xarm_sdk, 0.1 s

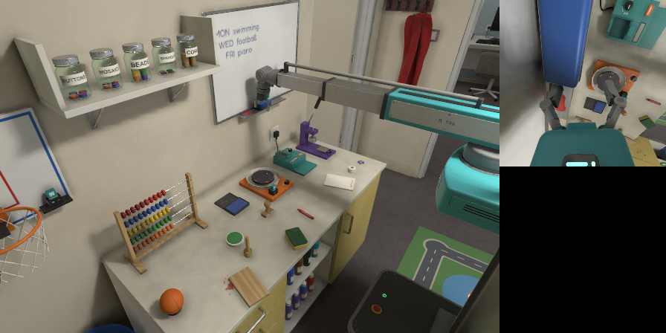R 1025 -63 367, 21 -12 -97, -95 -27 -17, 59. Camera 61 1060 955, 58 -61 -54, -74 -67 -4
arm.set_servo_cartesian([1024.7, -63.3, 366.7, -170.0, -9.9, -75.7])
arm.set_gripper_position(714)

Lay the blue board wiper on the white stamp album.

arm.set_servo_cartesian([1017.2, -71.0, 366.3, -170.0, -9.9, -75.7])
